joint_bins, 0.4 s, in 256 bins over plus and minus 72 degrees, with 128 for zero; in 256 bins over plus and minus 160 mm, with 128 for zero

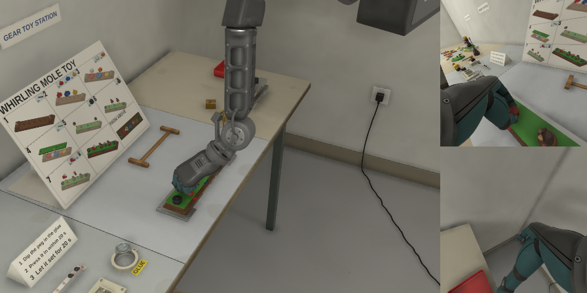R joints 81 17 -91 91 -125 87 -57, 561 26 200, -1 32 -95, 74 -64 -23, 72, tips 15 -12 123, 16 105 124, 6 44 75, -10 40 66. L joints -44 114 -60 96 130 41 62, 162 749 41, 33 -11 -94, -26 -97 2, 3, tips 10 -35 123, 17 -60 124, 6 -45 62, -11 -43 56. Torso joints 387. Base. Camera -514 1403 862, 52 -61 -59, -75 -66 1

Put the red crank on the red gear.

128 128 128 128 128 128 128 191 128 128 128 128 128 128 128 128 128 128 128 128 128 129 127 128 127 128 130 0 128 128 128 128 128 128 128 128 128 128 128 128 128 128 128 128
